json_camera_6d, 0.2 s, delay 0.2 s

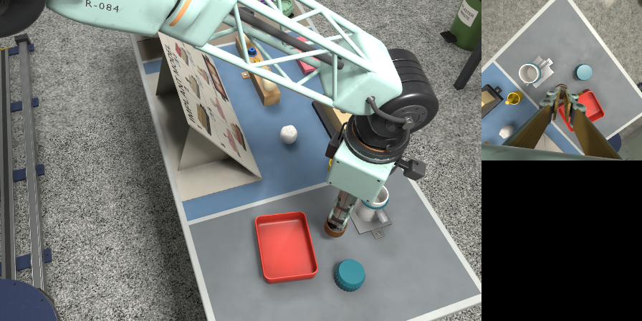R 195 102 836, -1 56 83, -51 71 -48, 11. Camera 858, 1 -56 -83
{"arm": {"position": [0.195, 0.102, 0.836], "rotation": [0.861, 0.428, -0.276, -0.509, 0.711, -0.485], "gripper": 0.011}}

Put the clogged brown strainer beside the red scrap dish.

{"arm": {"position": [0.195, 0.107, 0.844], "rotation": [0.860, 0.425, -0.283, -0.511, 0.709, -0.486], "gripper": 0.000}}
